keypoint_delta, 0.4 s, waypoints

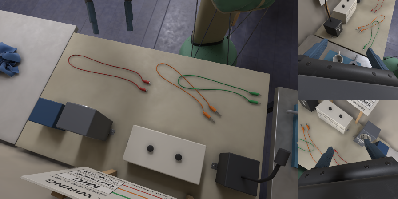R -124 364 333, 2 69 -73, -84 -38 -39, 87. L 545 433 110, -82 56 -12, -1 20 98, 110. Camera 1529, -7 95 32, 100 7 0

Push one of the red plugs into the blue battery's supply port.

R454652461538477537654541549 L500500500500500500500500500
